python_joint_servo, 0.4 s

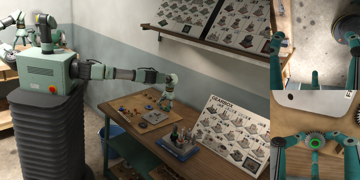R joints 76 77 -99 51 -102 84 95, 372 -715 24, 0 0 -100, 83 55 0, 57, tips 0 -33 147, 30 17 146, -36 21 146. L joints 119 64 -99 87 -130 138 -118, 460 450 321, 0 0 -100, 0 -100 0, 142, tips 0 82 147, 71 -41 147, -71 -41 147. Torso joints 355. Base. Camera -1051 -624 842, 89 10 -44, 15 -98 9
right.servo_j([1.326, 1.338, -1.723, 0.884, -1.783, 1.464, 1.651])
right.gripper.move(0.057)
right.move_thumb(0.000, -0.033, 0.147)
right.move_index(0.030, 0.017, 0.146)
right.move_middle(-0.036, 0.021, 0.146)
left.servo_j([2.085, 1.117, -1.728, 1.527, -2.274, 2.410, -2.062])
left.gripper.move(0.142)
left.move_thumb(0.000, 0.082, 0.147)
left.move_index(0.071, -0.041, 0.147)
left.move_middle(-0.071, -0.041, 0.147)
torso.move(0.355)
base.move(0.000, 0.000, 0.000)

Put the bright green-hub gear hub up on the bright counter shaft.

right.servo_j([1.324, 1.336, -1.723, 0.882, -1.782, 1.462, 1.652])
right.gripper.move(0.043)
right.move_thumb(0.000, -0.025, 0.145)
right.move_index(0.021, 0.012, 0.144)
right.move_middle(-0.027, 0.016, 0.145)
left.servo_j([2.085, 1.116, -1.728, 1.526, -2.274, 2.410, -2.062])
